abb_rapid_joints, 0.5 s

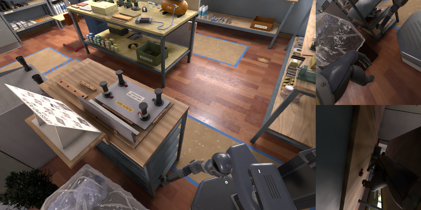R joints 52 28 -73 38 -51 -55 50, 455 -529 82, -26 -83 -50, 95 -30 0, 18, tips 15 23 124, 15 70 125, 6 44 74, -10 40 66, -21 39 60. L joints 95 97 -83 115 125 -67 -47, 347 273 476, 0 0 -100, -45 89 0, 30, tips 15 -24 124, 24 -69 126, 6 -69 125, -10 -40 66, -21 -39 59. Torso joints 15. Base. Camera 495 38 1605, -13 -65 -75, -97 24 -4
T_ROB_R: MoveAbsJ [51.7,27.9,-72.9,38.4,-51.3,-55.1,49.6], vmax, fine, tool0;
T_ROB_R: g_MoveTo 18.4;
T_ROB_R: Set_thumb [15.2,23.3,124.3];
T_ROB_R: Set_index [15.1,69.9,125.0];
T_ROB_R: Set_middle [6.4,43.5,74.5];
T_ROB_R: Set_ring [-9.8,40.2,65.9];
T_ROB_R: Set_little [-21.3,39.2,59.8];
T_ROB_L: MoveAbsJ [94.8,96.6,-82.8,114.9,125.1,-66.8,-46.8], vmax, fine, tool0;
T_ROB_L: g_MoveTo 29.7;
T_ROB_L: Set_thumb [14.7,-24.3,124.2];
T_ROB_L: Set_index [23.6,-69.2,125.6];
T_ROB_L: Set_middle [6.0,-69.0,125.0];
T_ROB_L: Set_ring [-10.0,-40.0,65.9];
T_ROB_L: Set_little [-21.1,-39.1,59.4];
Set_torso [15.4];
Set_base [0.0,0.0,0.0];

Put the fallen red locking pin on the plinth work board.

T_ROB_R: MoveAbsJ [51.2,28.3,-72.5,37.9,-50.9,-55.1,49.7], vmax, fine, tool0;
T_ROB_R: g_MoveTo 18.9;
T_ROB_R: Set_thumb [15.3,22.8,124.3];
T_ROB_R: Set_index [14.7,69.4,125.0];
T_ROB_R: Set_middle [6.2,43.5,74.6];
T_ROB_R: Set_ring [-9.8,40.2,66.2];
T_ROB_R: Set_little [-21.0,39.2,60.2];
T_ROB_L: Set_thumb [14.7,-23.8,124.4];
T_ROB_L: Set_index [23.8,-69.5,125.7];
T_ROB_L: Set_middle [6.1,-69.4,125.5];
T_ROB_L: Set_ring [-10.1,-40.0,65.9];
T_ROB_L: Set_little [-20.8,-39.1,59.5];
Set_base [-0.1,0.1,0.0];
